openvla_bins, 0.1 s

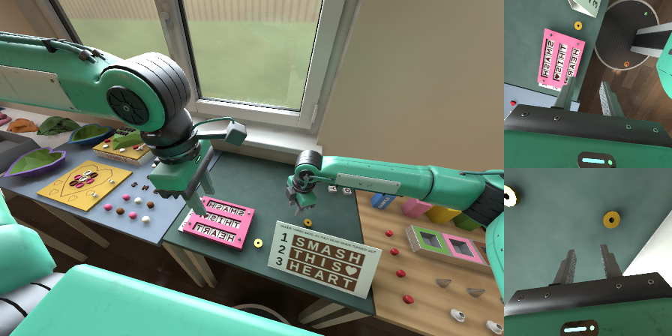R 159 146 616, 0 73 69, 27 66 -70, 39. L -96 63 339, 11 73 68, -17 68 -71, 40. Base. Camera 586, 0 -73 -69

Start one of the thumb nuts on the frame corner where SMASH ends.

138 134 124 128 124 125 91 145 137 141 128 128 127 92 128 128 128
